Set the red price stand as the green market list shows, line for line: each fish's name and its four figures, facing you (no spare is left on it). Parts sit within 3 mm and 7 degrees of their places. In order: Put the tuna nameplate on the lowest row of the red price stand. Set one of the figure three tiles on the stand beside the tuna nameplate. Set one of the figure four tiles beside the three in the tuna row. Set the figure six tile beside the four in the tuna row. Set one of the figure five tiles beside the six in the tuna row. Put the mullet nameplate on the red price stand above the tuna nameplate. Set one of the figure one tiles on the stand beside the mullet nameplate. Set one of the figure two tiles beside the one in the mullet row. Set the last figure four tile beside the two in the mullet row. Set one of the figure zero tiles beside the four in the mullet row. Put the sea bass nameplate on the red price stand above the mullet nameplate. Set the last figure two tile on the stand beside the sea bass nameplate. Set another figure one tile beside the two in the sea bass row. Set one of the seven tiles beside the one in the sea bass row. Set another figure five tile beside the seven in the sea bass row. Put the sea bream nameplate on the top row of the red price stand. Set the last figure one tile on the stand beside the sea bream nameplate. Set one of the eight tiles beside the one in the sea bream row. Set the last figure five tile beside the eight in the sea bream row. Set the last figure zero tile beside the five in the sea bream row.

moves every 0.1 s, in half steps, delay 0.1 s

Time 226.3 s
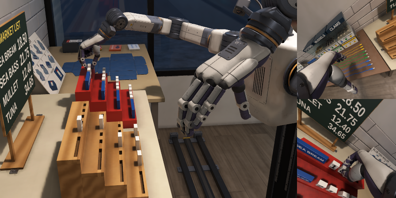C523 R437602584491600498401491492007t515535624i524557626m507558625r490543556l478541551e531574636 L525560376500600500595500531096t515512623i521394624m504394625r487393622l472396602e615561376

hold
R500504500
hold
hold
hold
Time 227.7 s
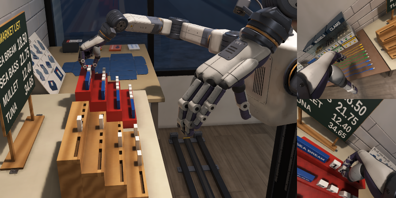C523 R437603584492600498401491492010t515533625i525558626m507559625r490543556l478541551e531574636 L526560376500600500595500531096t515512623i521394624m504394625r487393622l472396602e615561376

R502460493t500495500r500498504l500499503
R515438466i499504500r501496505
R528432434r500499506l501499505
R542450403500500503500t500501500r500500503e471478474
R549474385501500504500r500500502l501499504e468480471
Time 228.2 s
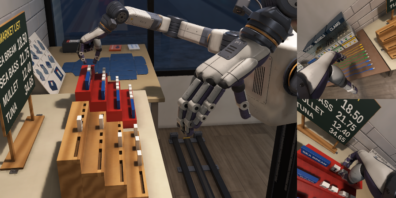C523 R439593578492600498401492492022t515528624i524565626m507565625r490540561l478540555e527572633 L525560376500600500595500531096t515512623i521394624m504394625r487393622l472396602e615561376

R554494379501500504500r500500502e465482466
R554502379500500503500l500500502
R554510379498498504500r500500502
R553516377499498506500r500500502l500500501
R552522380499500506500t500499500
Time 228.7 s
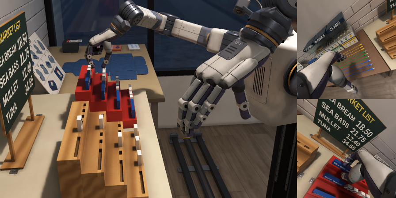C523 R453590548488599498401488492021t515529624i524565626m507566625r490540565l478539559e518568624 L525560376500600500595500531096t515512623i521394624m504394625r487393622l472396602e615561376

R552526380499500506500
R551532381501500504500e446492415
R552536383501498504500e449490403
R552540386499498506500
R550544387
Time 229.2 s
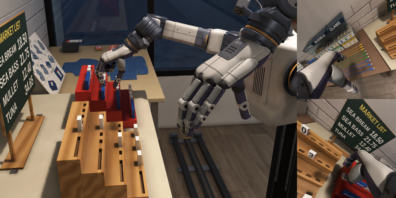C523 R466597517483599498402483491022t515528625i524565626m507566625r490540566l478539560e504566603 L525560376500600500595500531096t515512623i521394624m504394625r487393622l472396602e614561376

R543550385500500503500
R532554386500500503500
R519558388
R509560398
R503562425
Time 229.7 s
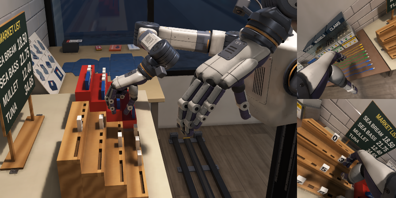C523 R475610488480598498402480491022t515528625i524565626m507566625r490540566l478539560e496569574 L525560376500600500595500531096t515512623i521394624m504394625r487393622l472396602e614561376

R502560453
R500548483500500503500
R499534496
R500518500500500500500
hold
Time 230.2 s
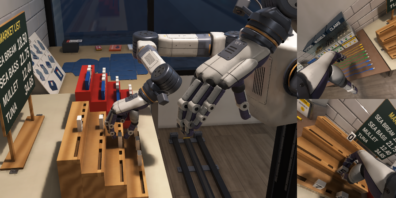C523 R476624477479598498403479491022t515528625i524565626m507566625r490540566l478539560e495575562 L525560376500600500595500531096t515512623i521394624m504394625r487393622l472396602e614561376

R500500500
hold
hold
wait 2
R500498500
hold
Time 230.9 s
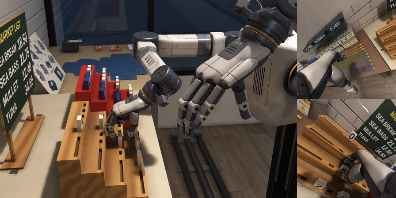C523 R476624477480598498403479491022t515528625i524565626m507566625r490540566l478539560e495576562 L525560376500600500595500531096t515512623i521394624m504394625r487393622l472396602e614561376

hold
hold
Rt500506500i500494500m500495500
hold
Ri500493499m500495500
R500500500500500497500t500505500i500493499m500495500
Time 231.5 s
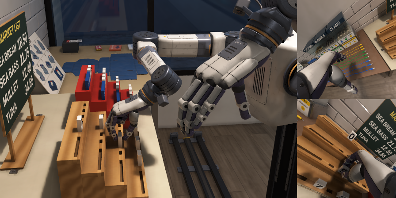C523 R476624477480598498403479491013t515533625i524560626m507561625r490540566l478539560e495576562 L525560376500600500595500531096t515512623i521394624m504394625r487393622l472396602e614561376

Rt500505500i500494500m500495500
R498496501t500500499i499500500m500495500
R498478501t500505498i499498499m499499499
R498456507t501511497i499496498m499497498r500500498l501500498
R490432540t501517495i499493497m499496497r500500497
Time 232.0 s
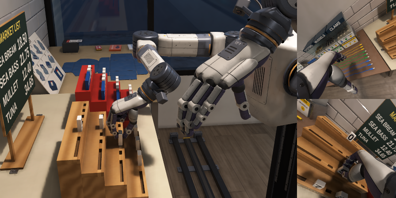C523 R475621477481598498402481491009t515533624i523557626m506558625r490540566l478539560e495575562 L525560376500600500595500531096t515512623i521394624m504394625r487393622l472396602e614561376

R481420577i499492497m500494497l501500497
R471424607499500498500r500500497
R468434620500500497500t502515495r500500497l501500497
R466444624500500497500
R467446625500500497500r500500497l500500498
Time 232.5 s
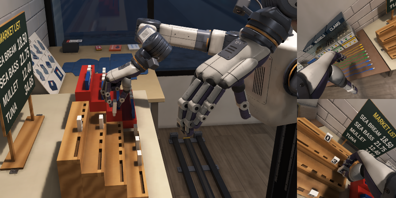C523 R469603500482598498402481491007t515535624i524557625m507558625r490540561l479539556e497566583 L525560376500600500595500531096t515512623i521394624m504394625r487393622l472396602e614561376

R468454627501500494500l500500498
R465456629
R463460630501500494500r500501498l500501498
R464464632
R464470632500500497500
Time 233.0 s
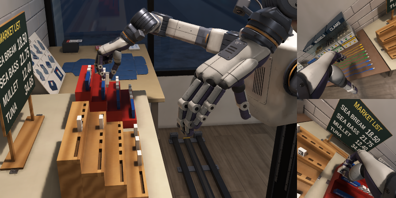C523 R461592533486599498402485491007t515535624i524557625m507558625r490541558l479540553e510565613 L525560376500600500595500531096t515512623i521394624m504394625r487393622l472396602e615561376

R464474632500500497500r500501499l500501499
R462478636500500497500
R461484635500500497500
R461490635500500497500r499501499l500501499
R458494634500500497500
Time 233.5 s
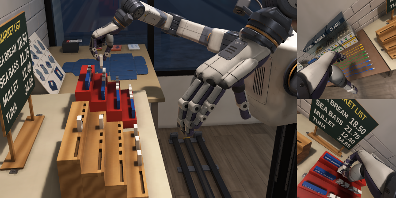C523 R451586567488599498401488490007t515535624i524557625m507558625r490542557l478541552e527569632 L525560376500600500595500531096t515512623i521394624m504394625r487393622l472396602e615561376

R446504624
R431516612
R440538583
R456558558
R479560528
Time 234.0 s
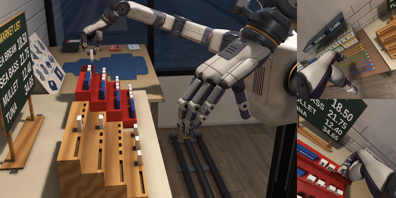C523 R437591595489599498401489490007t515535624i524557625m507558625r490542556l478542551e534573638 L525560376500600500595500531096t515512623i521394624m504394625r487393622l472396602e615561376

R493550510
R500528500
hold
hold
R502500499
hold
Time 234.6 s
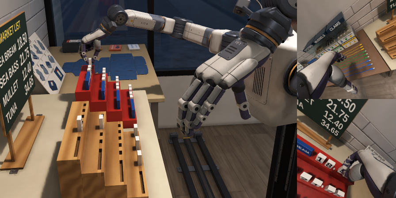C523 R436599597489599498401489490007t515535624i524557625m507558625r490542556l478542551e536575639 L525560376500600500595500531096t515512623i521394624m504394625r487393622l472396602e614561376

R500502500502502499500
R499504498502506499500
R498506497502506499500
R500510497502504499500
R500512500
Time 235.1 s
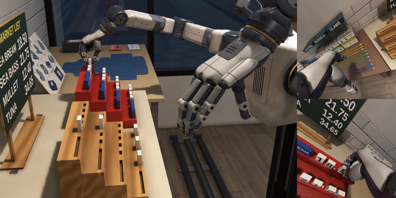C523 R436600597489599499401489493007t515535624i524557625m507558625r490542556l478542551e535575639 L525560376500600500595500531096t515512623i521394624m504394625r487393622l472396602e614561376

R500512500
R500512500
R500512500
R500508500
hold
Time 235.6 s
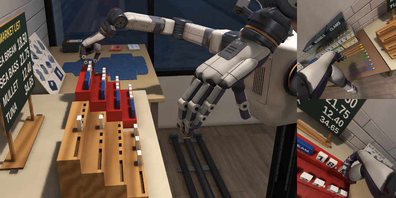C523 R436603597490599500401490494007t515535624i524557625m507558625r490542556l478542551e535575639 L525560376500600500595500531096t515512623i521394624m504394625r487393622l472396602e614561376

hold
hold
R500500500499500498500t502512496i499494498m499495498
Rt501505499i499498499m500498499
Rt500499500i500501500m500501500
R499498498502500499500t500497500i500503500m500503500
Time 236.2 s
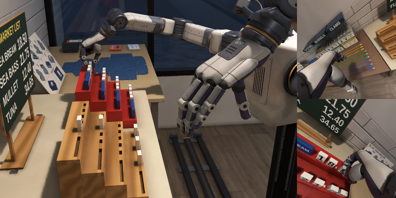C523 R436603597490600499401490494008t515535624i524557625m506558625r490542556l478542551e535575639 L525560376500600500595500531096t515512623i521394624m504394625r487393622l472396602e614561376

R499480496t500495500i500505500m500505500e496488495
R502458486t500494500i500507500m500507500r500498503l500499501
R509444448t500496500m500504500r500498506l501498505
R516444405i500503500r500500505l500498504
R518454374500498503500r500500503l501499506
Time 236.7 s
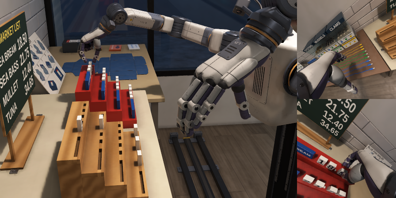C523 R436596593491600500401491494021t514528625i524565625m507565625r490540559l478541553e533573637 L525560376500600500595500531096t515512623i521394624m504394625r487393622l472396602e615561376

R519466366r500500502
R521474362500498503500r500500502l501499504
R522478360500500503500r500500502l500500502e444472442
R524484362499500506500r500500502l500500501
R522486360499498506500r500500502
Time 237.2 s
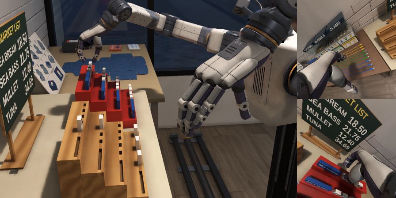C523 R441588559489599499401489493022t515528625i524565625m506565625r490541564l479539559e519568625 L525560376500600500595500531096t515512623i521394624m504394625r487393622l472396602e614561376

R524494362499498506500
R522498360
R522502363498498504500
R521504362499498506500
R522510363499498506500
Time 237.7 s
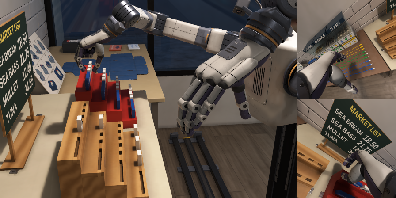C523 R447586523484599499402484492022t515528625i524565625m506565625r490541566l478539559e505563603 L525560376500600500595500531096t515512623i521394624m504394625r487393622l472396602e614561376

R522514360499498506500
R522520360
R519522363500500503500
R503526365
R487530370500498503500
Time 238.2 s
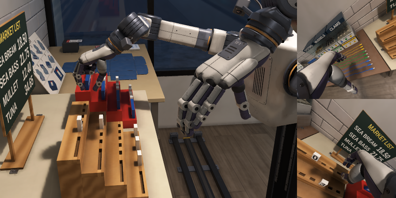C523 R452590488481598498402480491022t515528625i524565625m506565625r490541566l478539559e497560573 L525560376500600500595500531096t515512623i521394624m504394625r487393622l472396602e614561376

R480538390
R481546419
R489548456
R495544486
R498530501
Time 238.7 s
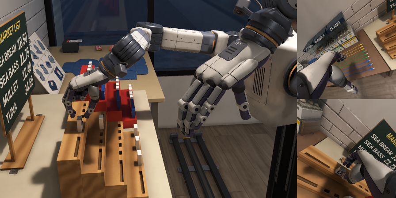C523 R449600463480598499403480490022t515528625i524565625m506565625r490541566l478539559e498564549 L525560376500600500595500531096t515512623i521394624m504394625r487393622l472396602e614561376

hold
hold
hold
Rt500506500i500495500m500496500
hold
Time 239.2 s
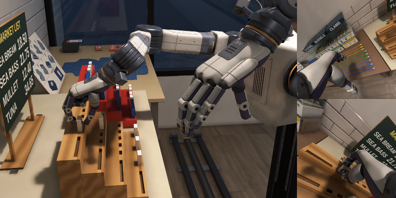C523 R449603463479598498403479490022t515528625i524565625m506565625r490541566l478539559e497566549 L525560376500600500595500531096t515512623i521394624m504394625r487393622l472396602e614561376

R498500501499500498500t500506500i500495500m500496500
Rt500505500i500495500m500495500
R500500500500500497500t500505500i500495500
R500496500t500500499m500498500
R500478500t501506498i499498499m500499499
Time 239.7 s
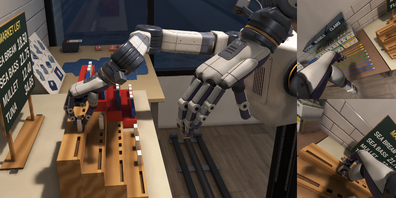C523 R449603463480598498402480490010t515534625i524559626m507559625r490541566l478539559e497566549 L525560376500600500595500531096t515512623i521394624m504394625r487393622l472396602e614561376

R499456508t501513496i498496498m499497498r500500497l501500498
R497436542t502517494i498495497m499495497
R491430582t502515495i499494497r500500497l501500497
R488438614i499492497m500493497r500500497
R486452628500500497500l501500498
